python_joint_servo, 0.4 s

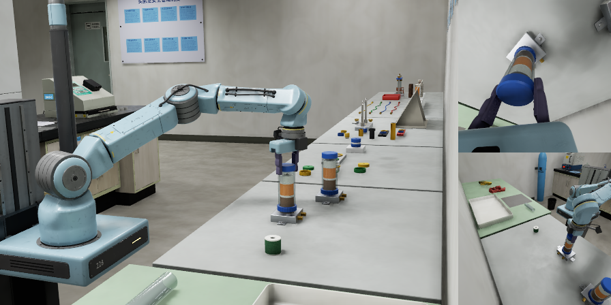R joints 116 -66 107 63 28 106 5, 575 389 152, -1 1 -100, 54 84 0, 50. Torso joints 528. Camera 968 -1144 498, -36 92 -18, 93 36 -3
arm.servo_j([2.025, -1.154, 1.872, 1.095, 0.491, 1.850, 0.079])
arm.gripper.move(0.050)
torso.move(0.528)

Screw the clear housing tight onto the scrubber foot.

arm.servo_j([2.038, -1.275, 1.640, 1.083, 0.594, 2.039, 0.799])
arm.gripper.move(0.045)
